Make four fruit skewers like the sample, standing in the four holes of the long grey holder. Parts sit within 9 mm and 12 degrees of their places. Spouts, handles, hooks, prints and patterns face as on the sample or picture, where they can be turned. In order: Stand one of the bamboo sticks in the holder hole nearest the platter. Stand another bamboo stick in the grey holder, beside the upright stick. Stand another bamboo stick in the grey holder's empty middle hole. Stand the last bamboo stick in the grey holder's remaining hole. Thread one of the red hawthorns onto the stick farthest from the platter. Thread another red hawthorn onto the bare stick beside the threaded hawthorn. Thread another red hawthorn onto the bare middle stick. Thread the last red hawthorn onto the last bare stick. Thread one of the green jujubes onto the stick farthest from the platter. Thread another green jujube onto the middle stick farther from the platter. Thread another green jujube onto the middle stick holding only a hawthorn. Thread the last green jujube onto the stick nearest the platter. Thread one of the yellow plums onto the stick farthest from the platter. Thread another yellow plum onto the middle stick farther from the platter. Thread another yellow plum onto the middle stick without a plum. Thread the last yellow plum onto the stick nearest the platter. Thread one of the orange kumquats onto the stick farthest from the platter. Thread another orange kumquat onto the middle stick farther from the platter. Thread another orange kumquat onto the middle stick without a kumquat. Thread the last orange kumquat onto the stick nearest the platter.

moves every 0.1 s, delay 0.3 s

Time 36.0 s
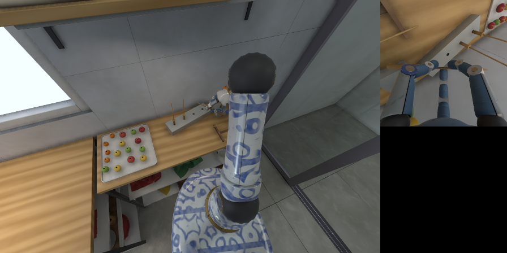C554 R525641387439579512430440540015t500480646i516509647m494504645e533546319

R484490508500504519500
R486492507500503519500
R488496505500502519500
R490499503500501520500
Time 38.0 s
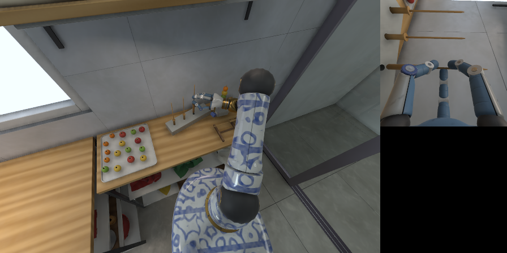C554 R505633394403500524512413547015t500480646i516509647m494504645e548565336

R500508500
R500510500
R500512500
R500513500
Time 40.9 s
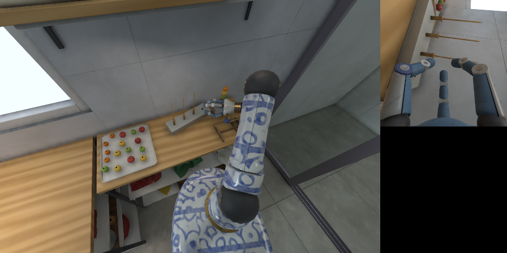C554 R523643388405522521490411545029t500472646i523513647m489507647e552566335

R513494493501497482500
R512494493501497482500
R512494493501497483500
R512494494501496483500
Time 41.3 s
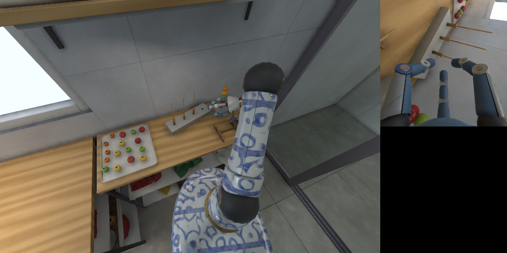C554 R529641384413546516464417542029t500472646i523513647m489507647e547557329

R512495495501496482500
R511495495501496482500
R511495495501496482500
R512495495501496482500
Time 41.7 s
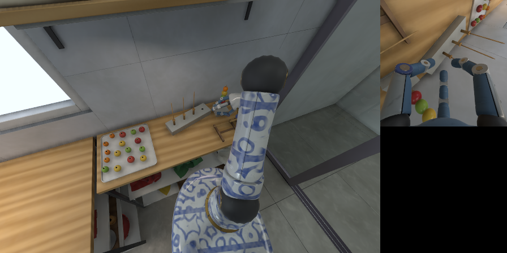C554 R535640381427567513441428538029t500472646i523513647m489507647e542549322

R512497496501496482500e485491487
R512499497501496482500e485493489
R511503498500496483500
R511506499500495483500
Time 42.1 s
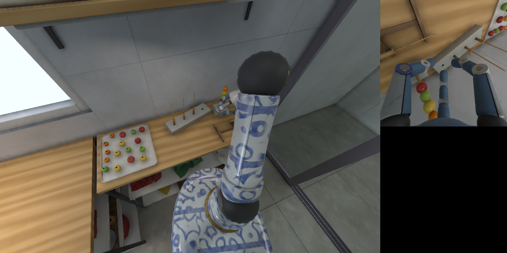C554 R541638379446584511422446532029t500472646i523513647m489507647e537543315

R510513501501494482500
R507519503501493483500
R504526504500494484500
R502530504500494485500
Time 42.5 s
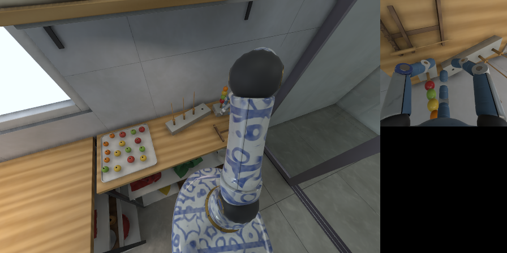C554 R547640379469595509409467526029t500472646i523513647m489507647e531541311

R500527503501496489500
R499521502501498494500
R499512501
R499504500500499499500e495503503
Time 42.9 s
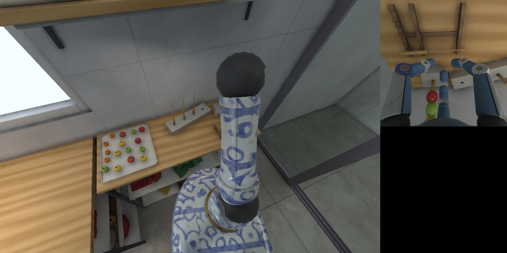C554 R549652380490599508402489516029t500472646i523513647m489507647e525543314

hold
hold
R502508498
R503516496
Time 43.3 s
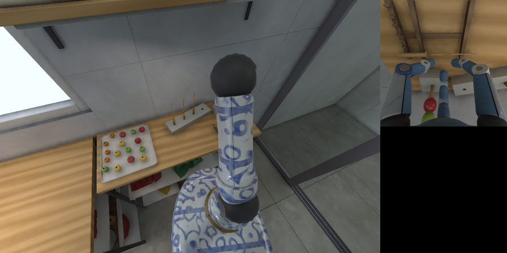C554 R549656381493599509401492514029t500472646i523513647m489507647e523545317

R503522497500499500500
R502524498
R501520500
R500513501
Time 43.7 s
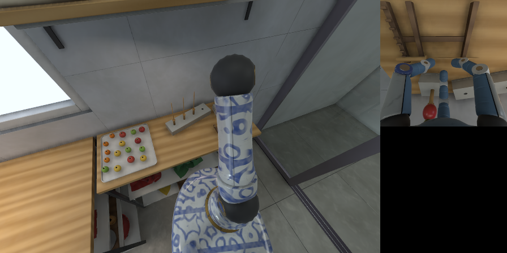C554 R549661380493599509401492514029t500472646i523513647m489507647e523546318

R499506500
R500502500
R500500500
hold
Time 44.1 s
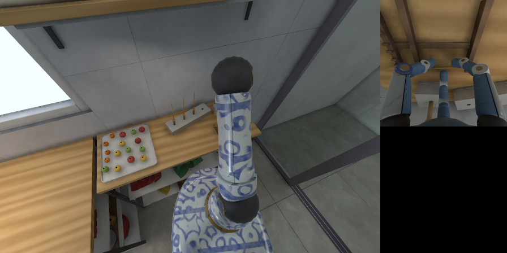C554 R550669379493599508401492514029t500472646i523513647m489507647e524550323

Rt500505501i497498501m504498500
hold
Rt500506500i496498500m504497499
Ri495497499m504497498
hold
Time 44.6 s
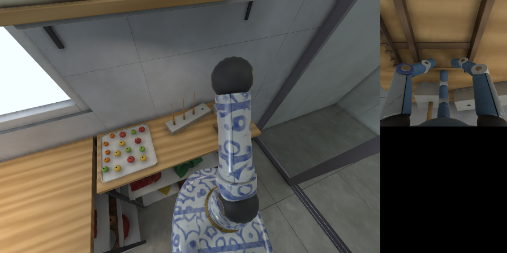C554 R550669379493599508401492514026t500475647i522513647m490506647e524550323

hold
Ri497499499m503498499
Ri497499499m504498498
Ri496500499m506498497
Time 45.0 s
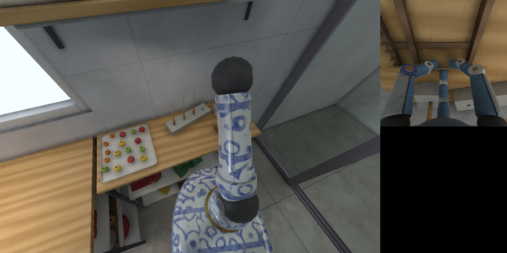C554 R550669379493599508401492514017t500479647i518510647m493504646e524550323

Ri495500499
Ri495500498m506498496
Rt500501499i495501498m506497496
hold
hold
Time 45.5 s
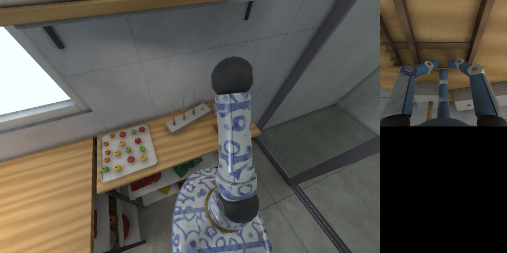C554 R550669379493599508401492513016t500479647i517509647m494503646e524550323

R500500501
R499499502
hold
Rt500500501i501500500m501500500
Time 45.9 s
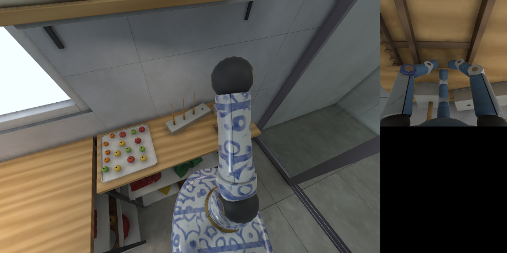C554 R550669379493599508401492513015t500479646i516509646m494503645e524550323

R499499499t500501501i501500501
R496498498i501501501m501500500
R495495498t500503499i500501501m503499499
R495493498m504499499
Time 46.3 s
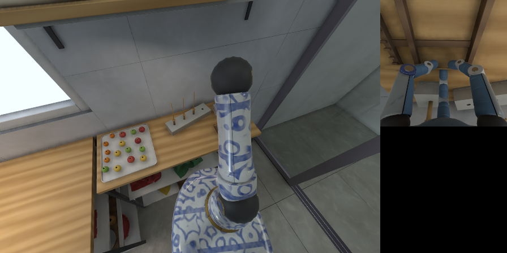C554 R549669380493599508401492513016t500478647i516509646m494503645e524550323

Rt500502498i499500499m505498498
hold
hold
hold
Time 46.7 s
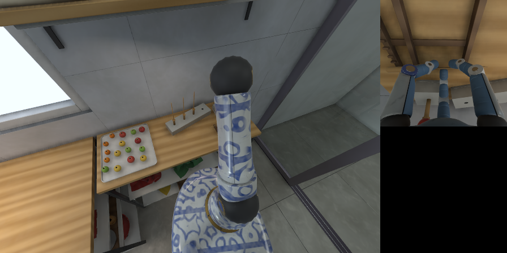C554 R548667379493599509401492514016t500480647i518510648m494504646e523549321

R500490500500500501500
R499479501501501502500
R497469502503503507500e505487484
R495463505504506512500
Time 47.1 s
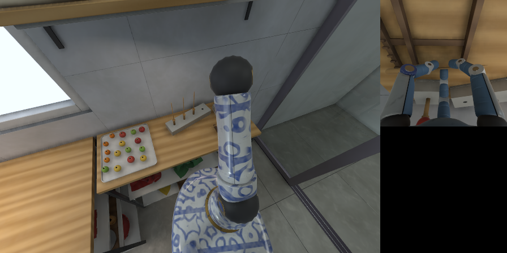C554 R547667379493599508401492514016t500480646i518510647m495504646e523549321

R492462507505507515500
R491464508505508516500
R490470508504508516500
R489474508504508517500
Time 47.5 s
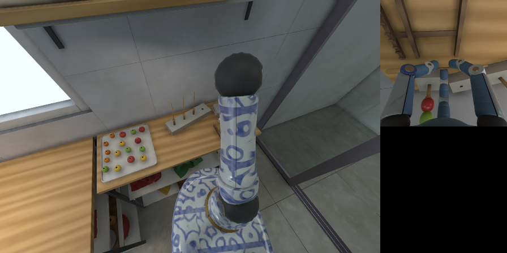C554 R546655380484598513403482518016t500480646i519510647m495504646e526544315

R488478509504508517500
R489483508504508517500
R489487509504508517500
R490490508503508517500
